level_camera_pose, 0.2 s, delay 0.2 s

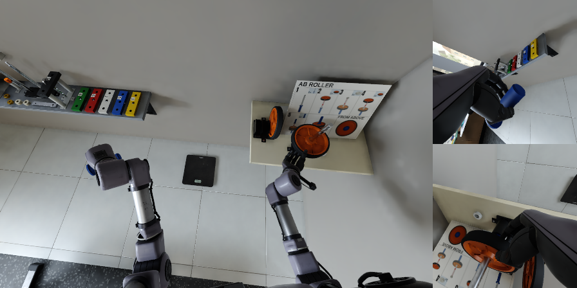R 397 746 248, 58 -3 81, 3 100 1, 24, tips 15 26 125, 22 65 126, 5 65 125, -12 64 122, -30 59 110. L -414 632 182, -44 89 -6, 48 18 -86, 26, tips 15 -26 124, 22 -67 125, 5 -67 125, -12 -43 56, -28 -40 51. Base. Camera 879, 0 93 37, 100 0 0
R599687312558497581503600501024t500500500i500500500m500500500r500500500l500500500 L397658295456589494548518414026t500500500i500500500m500500500r500500500l500500500 B500500500

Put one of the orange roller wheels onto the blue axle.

R597686309558497581504600501029t500497500i500504500m500504500r500504500l499505500 L396658295456589494548518414011t501481495i499510497m500511496r500501500
